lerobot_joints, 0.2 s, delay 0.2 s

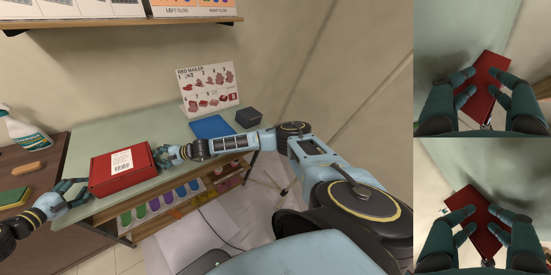R joints 65 48 -93 102 -142 13 66, 558 -25 45, 56 68 -48, -66 2 -75, 20, tips 19 -18 131, 19 18 131, -19 18 131, -19 -18 131. L joints 53 74 -80 102 -27 9 -66, 563 258 49, 70 -59 -41, 50 -2 87, 21, tips 19 18 131, 19 -19 131, -19 -18 131, -19 18 131. Torso joints 652. Base. Head -29 45. Camera 126 -18 549, 62 -36 -70, -48 -87 2
{"right_j1.pos": 65.5, "right_j2.pos": 47.7, "right_j3.pos": -93.2, "right_j4.pos": 102.1, "right_j5.pos": -142.3, "right_j6.pos": 12.8, "right_j7.pos": 65.6, "right_grip.pos": 18, "right_thumb_x.pos": 18.6, "right_thumb_y.pos": -18.0, "right_thumb_z.pos": 130.8, "right_index_x.pos": 18.6, "right_index_y.pos": 17.8, "right_index_z.pos": 130.8, "right_middle_x.pos": -18.6, "right_middle_y.pos": 18.0, "right_middle_z.pos": 130.7, "right_ring_x.pos": -18.6, "right_ring_y.pos": -17.7, "right_ring_z.pos": 130.9, "left_j1.pos": 52.8, "left_j2.pos": 73.8, "left_j3.pos": -80.5, "left_j4.pos": 102.0, "left_j5.pos": -26.9, "left_j6.pos": 8.6, "left_j7.pos": -66.1, "left_grip.pos": 19, "left_thumb_x.pos": 18.6, "left_thumb_y.pos": 18.3, "left_thumb_z.pos": 131.3, "left_index_x.pos": 18.6, "left_index_y.pos": -18.6, "left_index_z.pos": 131.5, "left_middle_x.pos": -18.6, "left_middle_y.pos": -18.1, "left_middle_z.pos": 131.1, "left_ring_x.pos": -18.6, "left_ring_y.pos": 18.4, "left_ring_z.pos": 131.2, "t1.pos": 652.2, "forward.pos": 0.0, "left.pos": 0.0, "turn_left.pos": 0.0, "pan.pos": -29.0, "tilt.pos": 44.5}

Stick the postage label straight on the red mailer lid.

{"right_j1.pos": 85.5, "right_j2.pos": 43.5, "right_j3.pos": -112.2, "right_j4.pos": 99.3, "right_j5.pos": -115.0, "right_j6.pos": 8.4, "right_j7.pos": 58.0, "right_grip.pos": 18, "right_thumb_x.pos": 18.6, "right_thumb_y.pos": -18.2, "right_thumb_z.pos": 130.9, "right_index_x.pos": 18.6, "right_index_y.pos": 17.6, "right_index_z.pos": 130.8, "right_middle_x.pos": -18.6, "right_middle_y.pos": 18.5, "right_middle_z.pos": 130.9, "right_ring_x.pos": -18.6, "right_ring_y.pos": -17.6, "right_ring_z.pos": 131.1, "left_j1.pos": 79.9, "left_j2.pos": 71.9, "left_j3.pos": -105.2, "left_j4.pos": 101.0, "left_j5.pos": -44.7, "left_j6.pos": 12.7, "left_j7.pos": -36.0, "left_grip.pos": 18, "left_thumb_x.pos": 18.6, "left_thumb_y.pos": 18.1, "left_thumb_z.pos": 131.4, "left_index_x.pos": 18.6, "left_index_y.pos": -18.4, "left_index_z.pos": 131.4, "left_middle_x.pos": -18.6, "left_middle_y.pos": -18.1, "left_middle_z.pos": 131.4, "left_ring_x.pos": -18.6, "left_ring_y.pos": 17.8, "left_ring_z.pos": 131.2, "t1.pos": 652.3, "forward.pos": 0.2, "left.pos": 0.0, "turn_left.pos": 0.0, "pan.pos": -28.8, "tilt.pos": 44.6}
